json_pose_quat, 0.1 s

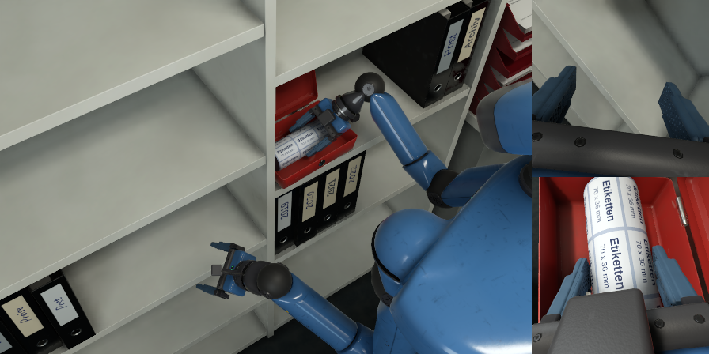R 623 38 944, 19 75 -63, 94 4 34, 70. L 462 418 880, 76 31 -56, 57 -74 36, 94. Camera -242 708 2214, 51 -33 -79, -55 -84 -1
{"right": {"position": [0.623, 0.038, 0.944], "rotation": [0.180, -0.571, -0.699, -0.391], "gripper": 0.070}, "left": {"position": [0.462, 0.418, 0.880], "rotation": [0.015, 0.808, 0.360, 0.467], "gripper": 0.094}}

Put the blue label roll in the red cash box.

{"right": {"rotation": [0.182, -0.572, -0.699, -0.390], "gripper": 0.084}}
